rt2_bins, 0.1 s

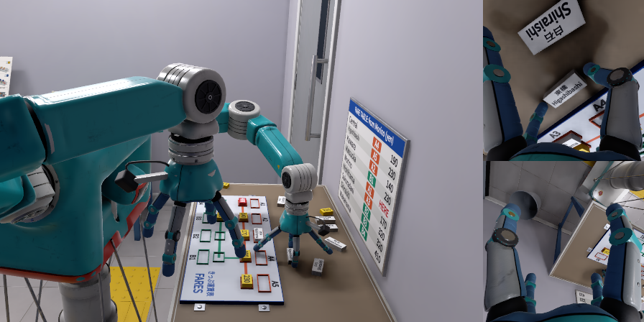R 368 -330 1118, 0 0 -100, 22 98 0, 126, tips 0 -73 123, 72 0 123, 0 72 123, -72 0 123. L 539 97 836, 1 0 -100, 8 -100 0, 71, tips 0 42 124, 95 0 110, 0 -42 123, -96 0 108. Base. Camera 480 -838 1435, -8 93 -35, 99 10 3

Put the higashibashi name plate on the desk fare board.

0 128 128 128 128 128 128 0 128 128 128 128 128 128 128 128 128 128 128 128 128 128 128 128 128 128 158 128 125 128 128 128 128 128 131 128 128 128 128 128 128 128
